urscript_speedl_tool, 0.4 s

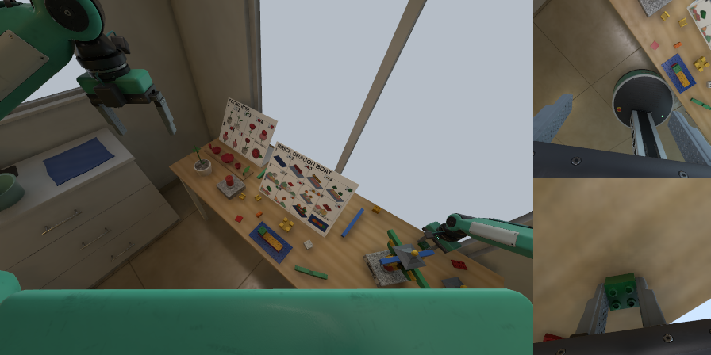R 713 813 278, 0 100 -1, -31 0 95, 31. L -286 250 358, 0 100 0, 100 0 0, 110. Base. Camera 828, 0 77 64, 100 0 0

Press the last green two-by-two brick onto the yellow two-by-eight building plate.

speedl(in_tool([0.001, -0.001, -0.156, 0.00, 0.00, 0.00]), a=5) # right
rq_move(255) # right
speedl(in_tool([0.001, 0.000, 0.000, 0.00, 0.00, 0.00]), a=5) # left
rq_move(0) # left
set_base([0.000, 0.000, 0.000])
